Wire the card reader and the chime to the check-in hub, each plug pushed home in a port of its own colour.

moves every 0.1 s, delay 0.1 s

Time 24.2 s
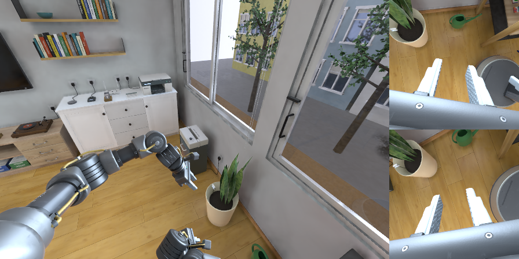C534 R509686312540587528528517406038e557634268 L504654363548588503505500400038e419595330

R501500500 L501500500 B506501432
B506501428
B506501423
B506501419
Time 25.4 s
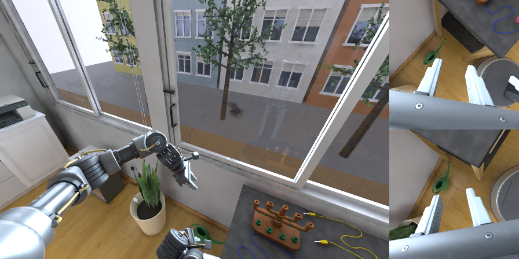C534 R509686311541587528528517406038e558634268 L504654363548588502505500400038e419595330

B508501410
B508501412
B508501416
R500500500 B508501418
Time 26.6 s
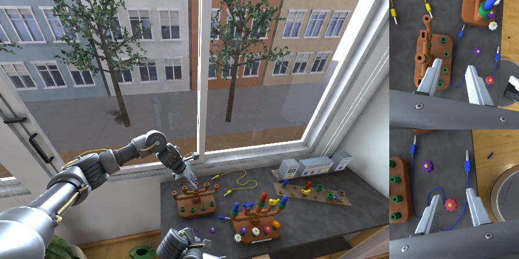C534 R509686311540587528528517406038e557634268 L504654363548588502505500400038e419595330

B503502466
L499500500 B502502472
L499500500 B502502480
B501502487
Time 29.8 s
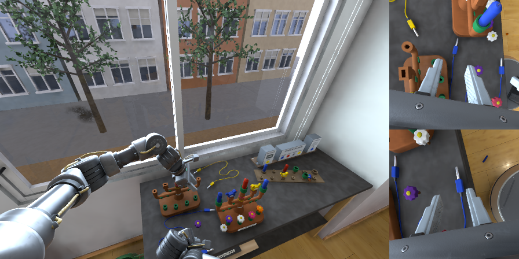C534 R509687312540587528529517406032e557634268 L504658363548588503506500400031e419597329

R503512500500501500500 L514552496500502501500
R505514500500502500500 L516553497
R505513500 L519551497
R504511500 L518549497
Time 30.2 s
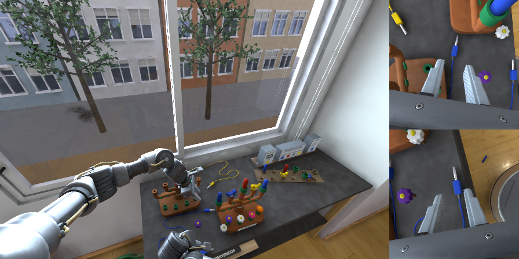C534 R510691311541587527527517405031e557635266 L509678361547588501503500400031e427605326

R502508500 L515540498
R502505500 L510527499
R501503500 L506514499
L502505500
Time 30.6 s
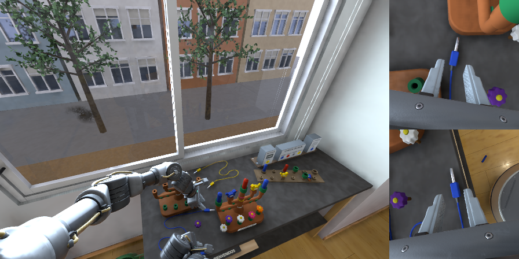C534 R511695312541587527526517405031e557636265 L515694360547588501503500400031e437611324

hold
hold
hold
R503506502501500501500 L504507500
R505513505501500503500 L508514500
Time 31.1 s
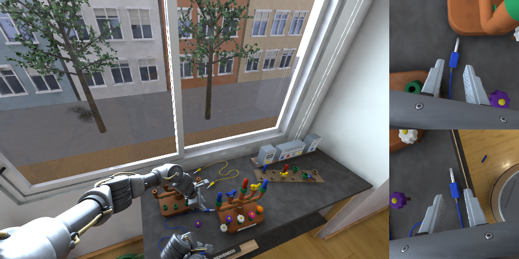C534 R511695311541587527526517405031e557636265 L516696361547588502504500400031e439612323

R507520506501499504500 L510519499
R506522505501499504500 L508521500
R504519503501499503500 L505519500
R501514502 L503514500
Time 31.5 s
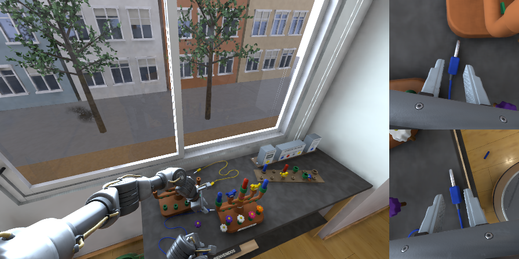C534 R513702314537588529526520406031e558638261 L519703360547588502504500400031e446613322

R500507500 L501507500
hold
hold
R500500500500500500469 L500499500500500500469
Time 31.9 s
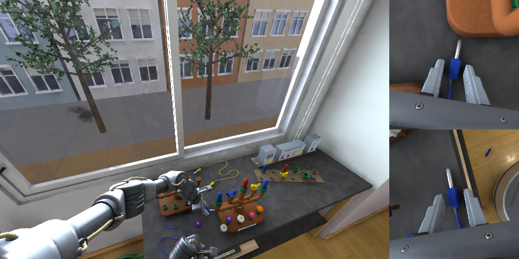C534 R514706314536589529526520406031e558639260 L520706360547588502504500400031e450614321

hold
hold
hold
hold
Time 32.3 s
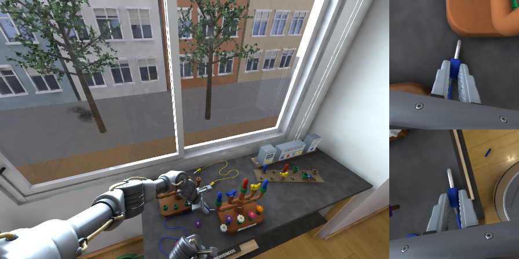C534 R514706314536589529526520406016e558639260 L520706360547588502504500400014e450614321

hold
L500500500
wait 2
R499499500500496500500 L497494500500499500500
R497498499499492499500 L493486499500497500500
R495495498499489499500 L489479498501495499500
R494493497499488498500 L487474497501494499500
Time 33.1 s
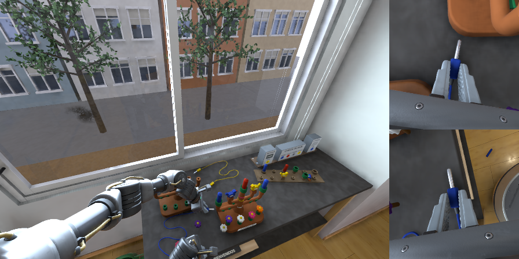C534 R513706314534589531531520407015e559639260 L518704360547588503505500400014e445614321

R493490496499486498500 L483468498501494498500e459501497
R491488496499484498500 L481461499502493497500e457498497
R490486496500484499500 L478457501502492497500e456494497
R489484496501485499500 L478455502502492496500
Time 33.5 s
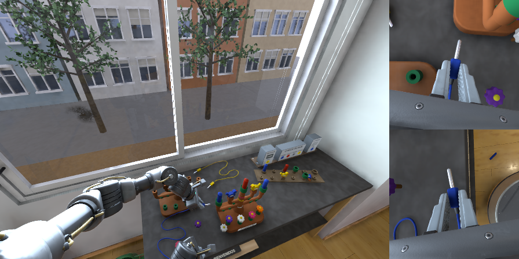C534 R510702312530588536550518415015e562638261 L512691360549587509515502401014e428614320

R488483495501486499500 L477454504502493496500
R487482496502487500500 L478454506502493495500
R486481496502487501500 L478454508502494495500
R485481496503487501500 L479455508502494495500
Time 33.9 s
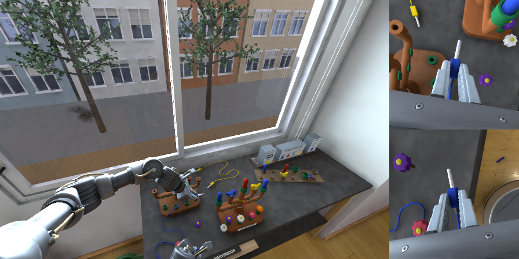C534 R505695311523587543566519427015e566637264 L503672361552584518526505403014e413609320

R484480497504487500500 L480454510501494495500
R482479498505486500500 L481453511501494495500
R480478498505485501500 L482454513501495494500
R479477499505484502500 L483455513501495494500
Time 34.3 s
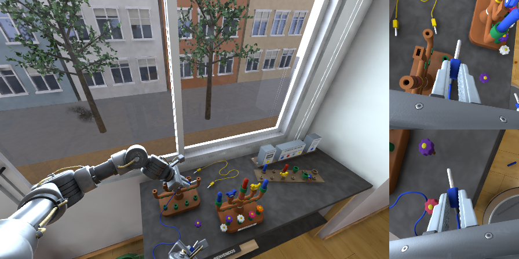C534 R499687310514585551578522442015e567635268 L494653365556579524534505406014e401601320

R478477499505484502500 L485456514500495495500
R478478499506484503500 L488458514500496496500
R478478499506483503500 L490461514500496496500
R478477499506483503500 L491463514500497496500
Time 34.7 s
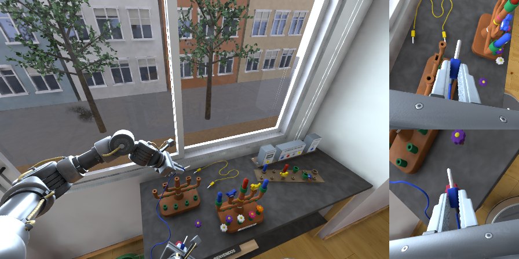C534 R490677309499581559588528463015e568631274 L488635371560575529541503409014e395593320

R478477499506484503500 L493464514499497496500
R477475500506484504500 L493463514499497496500
R476473500506484505500 L494462515499497496500
R475469500506484506500 L495461516499497496500
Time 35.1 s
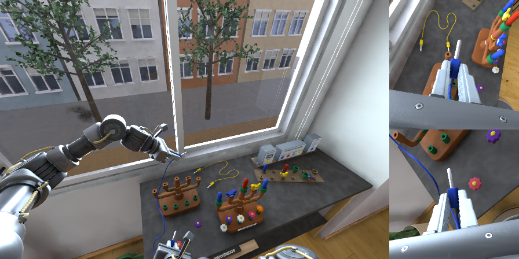C534 R481668309481575564593534487015e569626279 L485620376563572531545499411014e392586322

R473464499506486507500 L495459517500498496500
R473460499505488507500 L495457518500499496500
R475458499504492507500 L495458518501499496500
R479460498502497507500 L495463516501500497500
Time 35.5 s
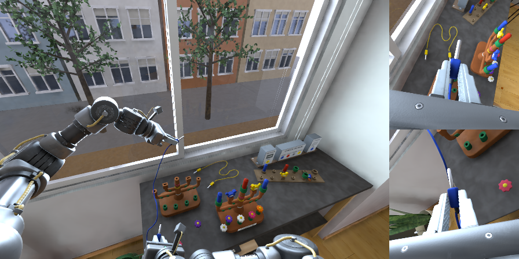C534 R470653308462567564590543509015e567623283 L482604383566568533548496412014e393578325

R484465498501501507500 L496470512502500498500
R490474497500503505500 L496478509502500498500e497483502
R495487499 L498489504501500499500e496488500
R498495500 L499496502
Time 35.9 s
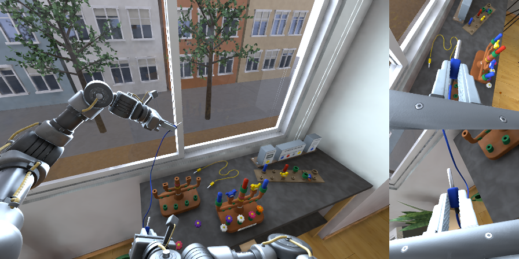C534 R463640308456562564586550510015e563622283 L480591389568565534548496412014e393571328

hold
hold
hold
hold
